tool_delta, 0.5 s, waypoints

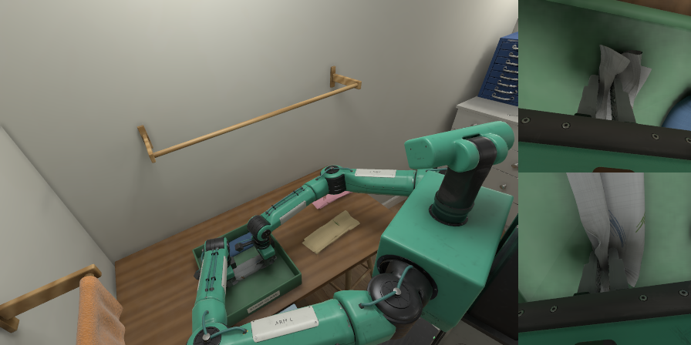R -93 927 628, 0 100 0, -47 0 88, 10. L -241 925 551, -1 100 0, -46 -1 89, 16. Base. Camera 1730, -8 60 80, 99 13 0

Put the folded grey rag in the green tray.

R500508500500500500522 L500508501500500500515 B500500500
